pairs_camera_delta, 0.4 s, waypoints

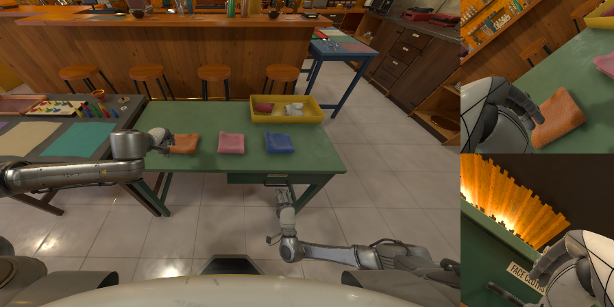R 234 206 754, 0 -51 86, 0 -86 -51, 32, tips 15 27 134, 25 75 135, 6 75 135, -12 75 132. L -254 -19 645, 1 49 87, -1 87 -49, 42, tips 14 -22 134, 25 -79 135, 7 -80 135, -11 -80 131. Base. Head 0 50. Camera 1415, 0 -64 -77

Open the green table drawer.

R: position x=+1 y=-15 z=+26 rotation rx=+1.4 ry=+0.0 rz=-0.1 grip=-7 thumb thumb_x=+0 thumb_y=+4 thumb_z=-1 index index_x=+0 index_y=-3 index_z=+0 middle middle_x=+0 middle_y=-1 middle_z=+0 ring ring_x=+0 ring_y=-1 ring_z=+0 | L: position x=+0 y=+0 z=+0 grip=+1 thumb thumb_x=+0 thumb_y=+0 thumb_z=+0 index index_x=+0 index_y=-1 index_z=+0 middle middle_x=+0 middle_y=+1 middle_z=+0
